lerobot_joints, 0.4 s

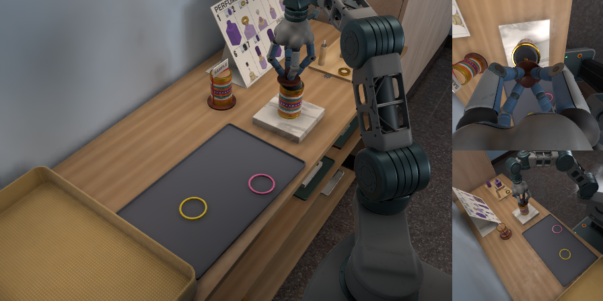R joints 65 -27 31 59 -30 90 -137, 506 -391 205, 0 0 -100, -62 78 0, 25, tips 0 -22 157, 21 0 157, 0 23 157, -23 0 157. Torso joints 515. Base. Camera 56 508 843, 44 -57 -69, -81 -59 -2
{"j1.pos": 64.6, "j2.pos": -26.9, "j3.pos": 31.4, "j4.pos": 59.0, "j5.pos": -29.7, "j6.pos": 89.6, "j7.pos": -136.5, "grip.pos": 16, "thumb_x.pos": 0.0, "thumb_y.pos": -21.6, "thumb_z.pos": 157.0, "index_x.pos": 21.4, "index_y.pos": 0.0, "index_z.pos": 156.9, "middle_x.pos": 0.0, "middle_y.pos": 22.5, "middle_z.pos": 157.0, "ring_x.pos": -22.5, "ring_y.pos": 0.0, "ring_z.pos": 156.9, "t1.pos": 515.4, "forward.pos": 0.0, "left.pos": 0.0, "turn_left.pos": 0.0}

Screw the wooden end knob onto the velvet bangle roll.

{"j1.pos": 54.5, "j2.pos": -11.8, "j3.pos": 31.6, "j4.pos": 58.6, "j5.pos": -22.8, "j6.pos": 89.6, "j7.pos": -148.4, "grip.pos": 6, "thumb_x.pos": 0.0, "thumb_y.pos": -12.5, "thumb_z.pos": 153.3, "index_x.pos": 5.4, "index_y.pos": -1.0, "index_z.pos": 148.8, "middle_x.pos": 0.0, "middle_y.pos": 4.6, "middle_z.pos": 148.0, "ring_x.pos": -4.5, "ring_y.pos": -1.0, "ring_z.pos": 148.0, "t1.pos": 513.1, "forward.pos": 0.1, "left.pos": 0.0, "turn_left.pos": 0.0}
